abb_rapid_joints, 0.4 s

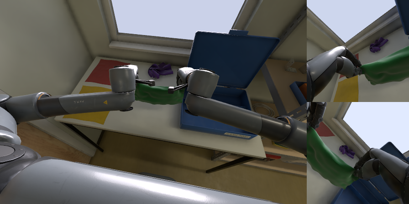R joints 43 51 -63 127 15 -76 70, 531 -41 1024, 19 1 -98, 95 24 18, 0, tips 16 39 124, 24 53 125, 6 50 125, -13 48 121. L joints 33 64 -57 135 12 -87 89, 515 169 1021, 17 5 -98, -95 -24 -18, 0, tips 16 -38 125, 24 -54 125, 6 -52 127, -13 -48 121. Torso joints 735. Base. Head 10 56. Camera 121 12 1478, 55 10 -83, 17 -99 0
T_ROB_R: MoveAbsJ [43.1,50.7,-63.2,127.4,15.2,-75.5,70.2], vmax, fine, tool0;
T_ROB_R: g_MoveTo 0.0;
T_ROB_R: Set_thumb [16.3,39.4,123.8];
T_ROB_R: Set_index [24.0,52.7,124.6];
T_ROB_R: Set_middle [5.6,49.9,125.0];
T_ROB_R: Set_ring [-12.6,48.0,121.3];
T_ROB_L: MoveAbsJ [32.8,63.7,-56.9,135.0,12.3,-87.1,89.0], vmax, fine, tool0;
T_ROB_L: g_MoveTo 0.0;
T_ROB_L: Set_thumb [15.8,-38.2,124.5];
T_ROB_L: Set_index [24.1,-54.5,125.4];
T_ROB_L: Set_middle [5.6,-51.8,126.6];
T_ROB_L: Set_ring [-12.6,-47.8,121.1];
Set_torso [735.4];
Set_base [0.0,0.0,0.0];
Set_head [9.9,56.0];

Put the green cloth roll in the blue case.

T_ROB_R: MoveAbsJ [42.8,51.1,-63.0,127.8,15.3,-75.3,70.2], vmax, fine, tool0;
T_ROB_R: Set_thumb [20.3,66.3,111.6];
T_ROB_R: Set_index [23.2,37.5,117.8];
T_ROB_R: Set_middle [5.6,41.0,120.4];
T_ROB_R: Set_ring [-12.7,48.3,121.3];
T_ROB_L: MoveAbsJ [33.1,63.3,-57.1,135.0,12.3,-87.6,89.0], vmax, fine, tool0;
T_ROB_L: Set_thumb [20.7,-68.8,111.4];
T_ROB_L: Set_index [23.2,-38.1,117.7];
T_ROB_L: Set_middle [5.6,-39.8,120.0];
T_ROB_L: Set_ring [-13.1,-48.4,121.1];
Set_base [0.0,0.0,-4.3];
